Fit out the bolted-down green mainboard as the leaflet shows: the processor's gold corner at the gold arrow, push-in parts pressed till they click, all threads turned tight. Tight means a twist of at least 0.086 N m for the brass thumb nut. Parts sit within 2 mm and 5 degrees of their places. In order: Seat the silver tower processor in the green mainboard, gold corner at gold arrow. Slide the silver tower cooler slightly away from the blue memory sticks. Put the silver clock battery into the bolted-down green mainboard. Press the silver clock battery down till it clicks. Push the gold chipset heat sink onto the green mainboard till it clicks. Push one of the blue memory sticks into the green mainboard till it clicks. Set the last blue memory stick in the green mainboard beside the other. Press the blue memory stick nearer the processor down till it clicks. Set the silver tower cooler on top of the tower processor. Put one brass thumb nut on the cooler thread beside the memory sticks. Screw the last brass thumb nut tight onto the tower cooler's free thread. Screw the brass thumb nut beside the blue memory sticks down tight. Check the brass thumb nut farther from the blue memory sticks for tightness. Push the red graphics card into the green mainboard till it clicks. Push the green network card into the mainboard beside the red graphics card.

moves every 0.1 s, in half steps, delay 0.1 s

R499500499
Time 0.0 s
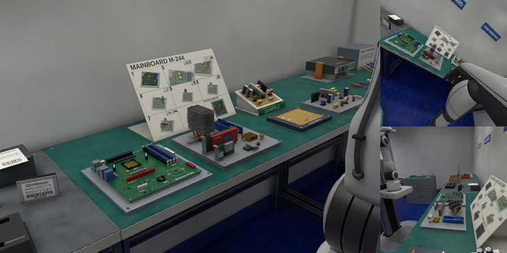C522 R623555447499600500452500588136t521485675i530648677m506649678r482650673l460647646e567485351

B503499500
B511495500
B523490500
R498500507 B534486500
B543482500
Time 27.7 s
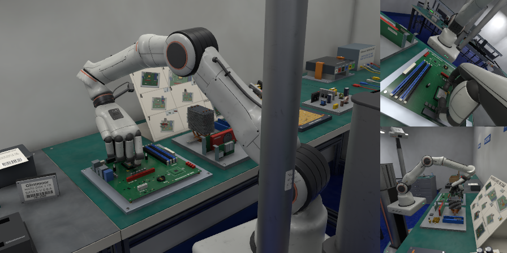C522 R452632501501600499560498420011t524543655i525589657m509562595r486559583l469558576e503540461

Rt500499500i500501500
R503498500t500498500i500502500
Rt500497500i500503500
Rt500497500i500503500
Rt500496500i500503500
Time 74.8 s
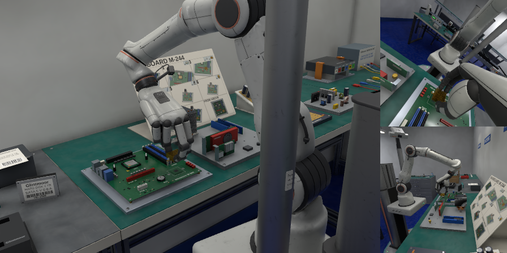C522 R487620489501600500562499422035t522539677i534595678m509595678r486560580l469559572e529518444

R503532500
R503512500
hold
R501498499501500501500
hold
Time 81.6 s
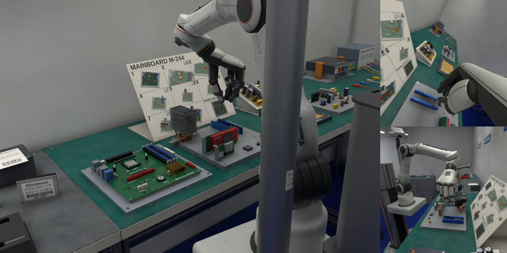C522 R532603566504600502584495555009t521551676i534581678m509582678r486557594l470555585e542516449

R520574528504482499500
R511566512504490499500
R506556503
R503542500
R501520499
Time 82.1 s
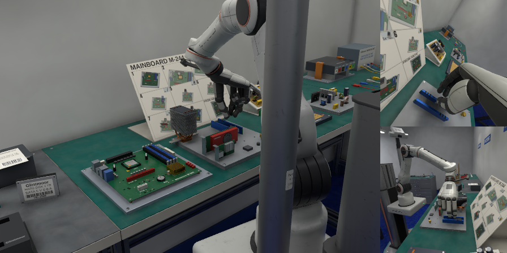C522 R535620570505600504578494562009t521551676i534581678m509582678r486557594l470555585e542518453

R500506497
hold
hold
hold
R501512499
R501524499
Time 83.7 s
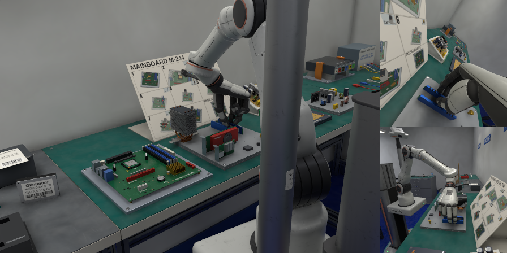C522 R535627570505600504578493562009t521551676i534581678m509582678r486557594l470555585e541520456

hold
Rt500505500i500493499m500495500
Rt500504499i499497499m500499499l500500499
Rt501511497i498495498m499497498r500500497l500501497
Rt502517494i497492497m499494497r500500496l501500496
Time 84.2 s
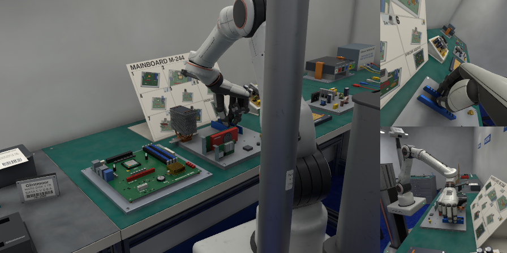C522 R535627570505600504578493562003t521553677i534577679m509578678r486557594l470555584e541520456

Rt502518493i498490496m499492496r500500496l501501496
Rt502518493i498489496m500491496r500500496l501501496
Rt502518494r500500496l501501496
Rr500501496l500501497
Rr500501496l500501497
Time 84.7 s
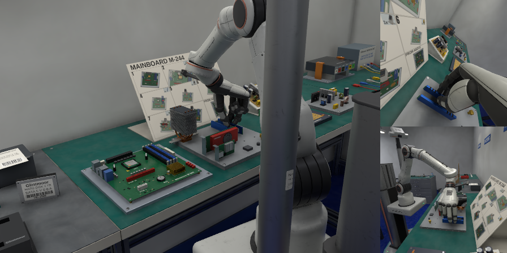C522 R535627570505600504578493562001t521554676i534577678m509577677r486557587l470557578e541520456

hold
Rm499493497r500501496l500501497
R500498497
Rr499501497l500501497
hold
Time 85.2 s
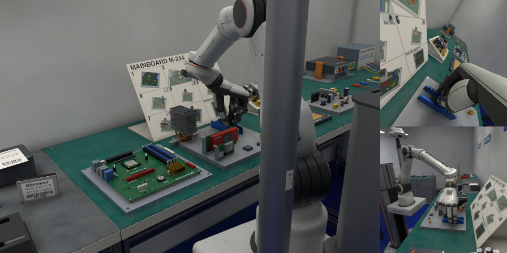C522 R535627570505600504578493562001t521555677i534577679m509577678r486558582l469559574e541520456

Rr499502498
hold
R500494497
R500472497
R500444497500498500500
R497416494500494500500
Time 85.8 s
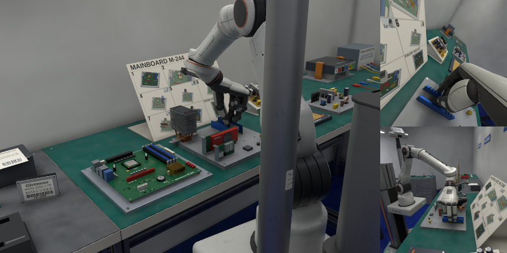C522 R535622570505600504578493562001t521555677i534577678m509578678r485560580l469559572e541518453

R495404491500490500500
R486396488499478501500
R480400481497466500500
R472416472496454498500
R465434464494444500500
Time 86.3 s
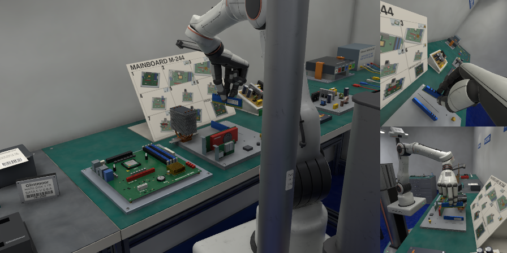C522 R531598567505600504564494577001t521555677i534577678m509578678r485560580l469559572e545514442

R463458463496440501500
R462476464497438503500
R462490464497438503500
R462494464497438503500
R463498466496440504500
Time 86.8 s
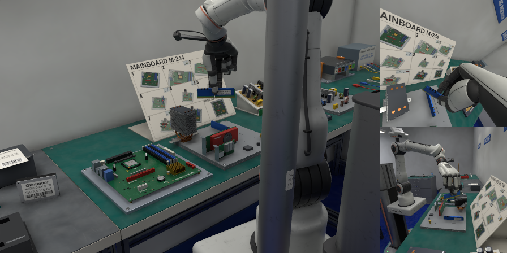C522 R519590556503600502505497600001t521555677i534577678m509578678r485560580l469559572e552510424

R466498469496444504500
R466498469497444506500
R466498469498446504500
R465500467497444503500
R463500466496442504500
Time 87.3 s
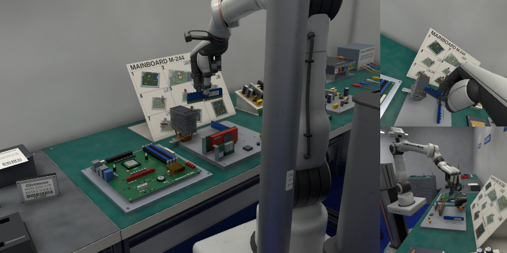C522 R509589547502600502454500589001t521555677i534576678m509578678r485560580l469559572e554510420

R463498466495440507500
R462500464495440507500
R460500466496438504500
R460500466496438504500
R460500466496438504500
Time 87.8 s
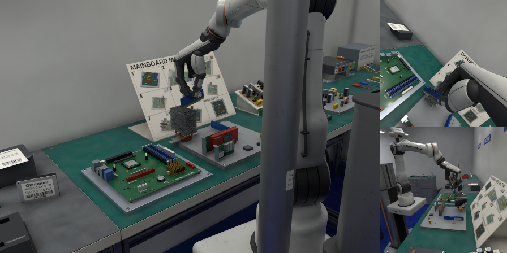C522 R498588538500600500413499548001t521555677i534576678m509578678r485560580l469559572e553510426

R459500464497438506500
R459500464494440505500
R462500464494440505500
R462502464496436504500
R462508464496438504500
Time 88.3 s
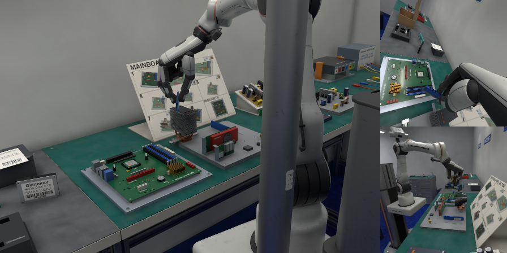C522 R487588528497600499400497491001t521555677i534576678m509578678r485560580l469559572e549512438

R460522466496440504500
R459546464496438504500
R466568469497446503500
R476586476497460503500
R485592481497474503500
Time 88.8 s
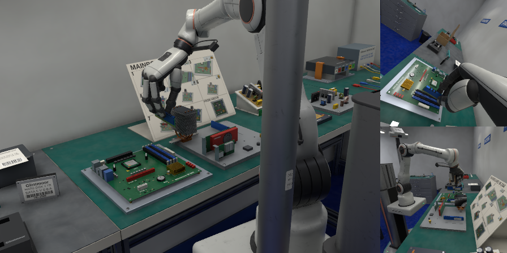C522 R478601520495600497418494443001t521555677i534576678m509578678r485560580l469559572e542517451

R493584490499488501500
R499568496499494501500
R500552497
R501532499
R503512497
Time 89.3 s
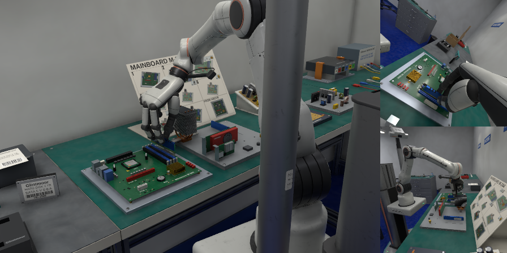C522 R476619518494600495422492438001t521555677i534576678m509578678r485560580l469559572e539520457

hold
R501498499
hold
hold
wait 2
R501502499499502499500
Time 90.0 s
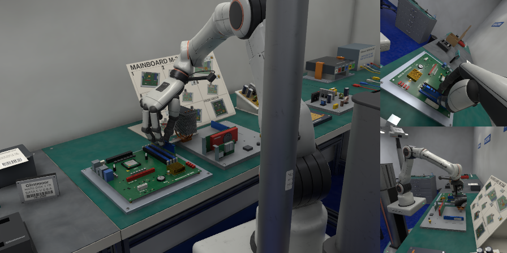C522 R476619518494600495422492438001t521555677i534576678m509578678r485560580l469559572e539520457

R503508497497504500500
R503512497497502500500
R503512497
hold
hold
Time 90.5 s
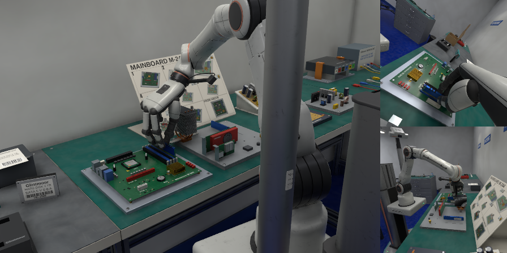C522 R476621518494600494421492439001t521555677i534577678m509577678r485560580l469559572e539521458

R501504499
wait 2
R501508499t504530488i496485494m499487493r500501501l500500501
R501512499t506544478i494478490m498480489
R501514499t507546476i494476489m498479488r500501500
R501516499t507546477l501500500
R500520500t507545477m500478488
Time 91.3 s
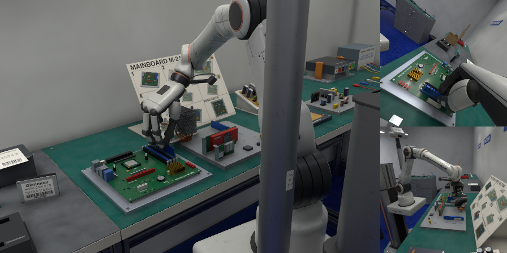C522 R477622518494600494421492439000t522556676i536576678m504577677r486561580l468559573e538521458

R501520499r500501499l501500499
R503524497
R503526494
R503524494
hold
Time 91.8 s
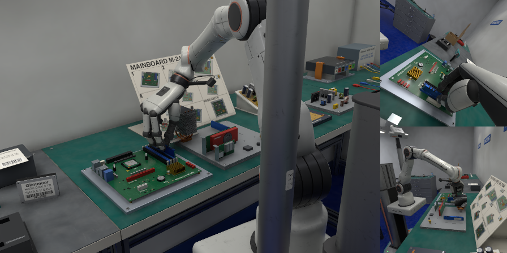C522 R476623519494600494421492440000t525556676i538576678m513577677r486561580l469559572e538521459

hold
R505510493t501524491i494488496m496489495
R505500493t501500500i500499500m500499500
R505498493t500499500i500501500m501501500
Rt501499499i501501499m501501499
Rt501500499i500502499m500502499
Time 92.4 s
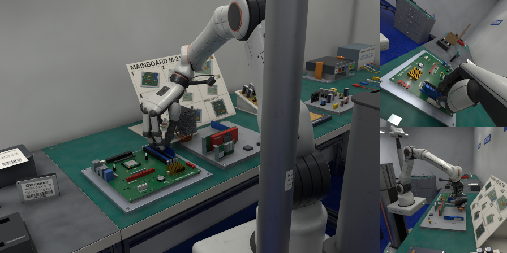C522 R476623518495600494421492439004t524552677i539578679m513579678r486561580l469559572e538521458

Rt501499500i500503500m500503500
R501494499t501498500i500504500m501503500
R501474499i500502500
R501448499t500499500i500502500m500501500r500499501l500499501
R504422502500506500500t498501500i498501500m497500500r500497504l501498505
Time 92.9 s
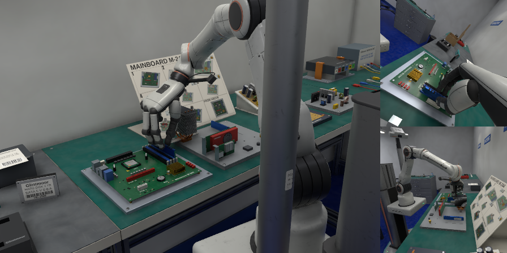C522 R477618518495600494421492439010t525550676i539582678m514582677r486561580l469559572e539520457

R508408506500512500500i496500500r500495506l500498504
R518410511499526499500t498501500m497500500r500498509l501498508
R525418518499542496500l500499505
R531442525499552496500t499500500i499500500r500499504l501500504
R534466528500558494500i499500500m499500500r500500503l501500502
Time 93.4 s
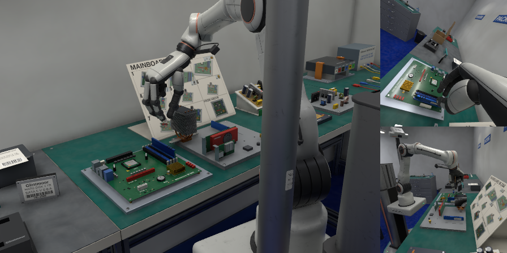C522 R481596523495600495406494466009t522551676i534582678m510582677r486557590l469556581e545515446

R536488527500558494500r500500503l501500502
R536496527502560496500l500500502
R537500529502560496500r500500502l500499502
R537500529502558496500
R536500530504560496500
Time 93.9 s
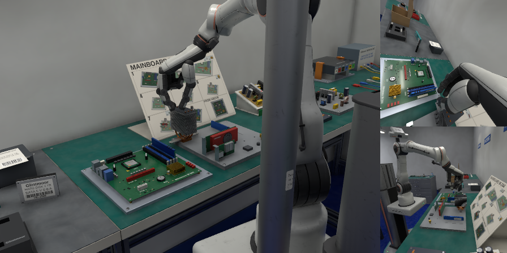C522 R491594531497600495402498522009t522551676i534582678m509582678r486557594l469555584e551511434

R534500528504560496500
R536500527504558496500
R537500529504560496500
R534500528506560495500
R536500530505560493500
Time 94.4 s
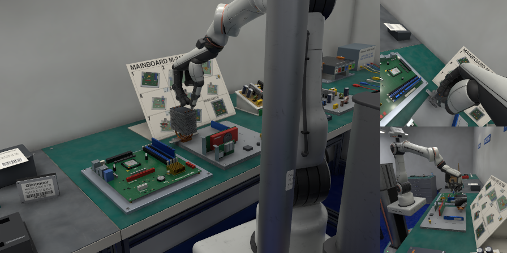C522 R499594538498600497426500567009t522551676i534582678m509582678r486557594l469555584e553510425

R533500527504556496500
R531500525504554496500
R530500524504552496500
R529500525504550496500
R530500527504552496500
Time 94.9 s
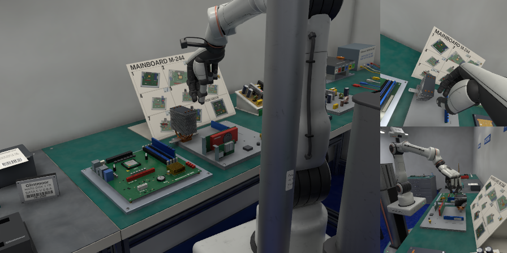C522 R509594547499600500474500597009t522551676i534582678m509582678r486557594l469555584e554510420

R531500528503554494500
R531500528503556494500
R533502530506558495500
R536502530506560495500
R536502530504558496500
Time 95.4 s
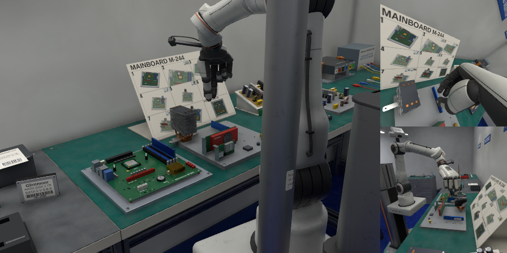C522 R518594555501600502528497596009t522551676i534582678m509582678r486557594l469555584e551510426

R534508531503560497500
R536524530503560497500
R533544527504556496500
R526568522502546496500
R518582516502532496500
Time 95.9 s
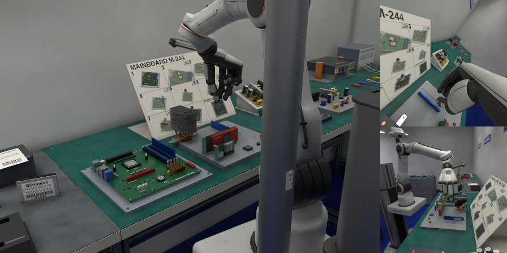C522 R526603563503600504572495569009t522551676i534582678m509582678r486557594l469555584e544514442

R511580509501518499500
R504566502501508499500
R504548499
R503536497
R501518499500500500500
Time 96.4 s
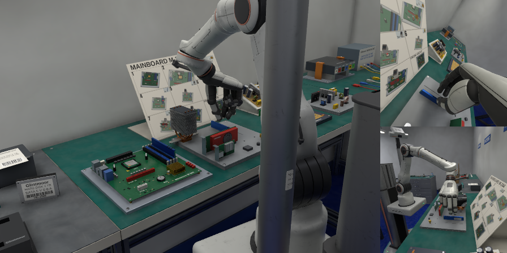C522 R528620564505600504578493562009t522551676i534582678m509582678r486557594l469555584e540517450

hold
hold
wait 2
R500510497
R500522497
R503526497
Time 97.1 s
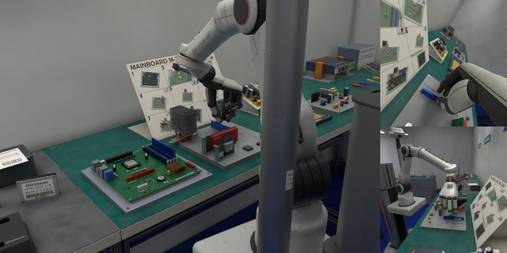C522 R528622564505600504578494562009t522551676i534582678m509582678r486557594l469555584e540518451

R503520497
R501514499
R500508500
hold
hold
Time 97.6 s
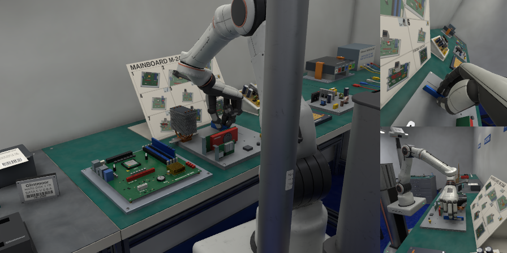C522 R528627565505600504578494562009t522551676i534582678m509582678r486557594l469555584e539518452

hold
Rt499504500i500495500m500496500
hold
Ri500494499m500496500
Rt500499500i500500499m500499500
Rt501506498i499496499m500498499r500500499l501500499
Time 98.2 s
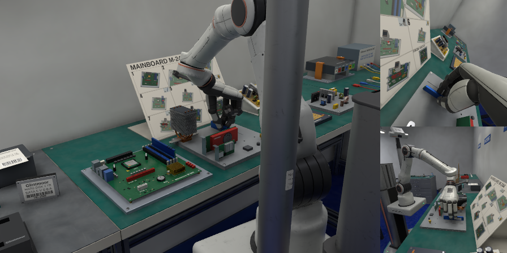C522 R528627565505600504578494562004t521553677i534578678m509579678r486557594l469555584e539518452

Rt502514496i498494498m500496498r500500496l501501496
Rt502518494i498491497m499493497
Rr500500496l501501496
Ri498490497m499492497r500500496l501501496
Rr500500496
